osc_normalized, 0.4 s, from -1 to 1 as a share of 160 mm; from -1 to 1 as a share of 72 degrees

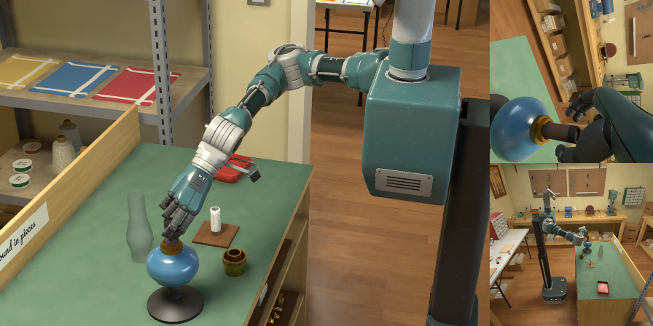R 507 96 223, 57 10 -82, -18 98 -1, 44, tips 15 17 124, 24 77 125, 6 76 125, -10 41 66, -21 39 60. Base. Camera -16 1262 1084, 26 -83 -49, -96 -29 -1

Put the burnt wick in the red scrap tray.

[0.018, 0.001, -0.025, 0.000, 0.000, 0.000, 0.14, 0.000, -0.027, 0.001, 0.001, 0.001, 0.000, 0.000, 0.009, 0.001, 0.000, -0.002, 0.006, -0.002, -0.005, 0.006, 0.000, 0.000, 0.000]
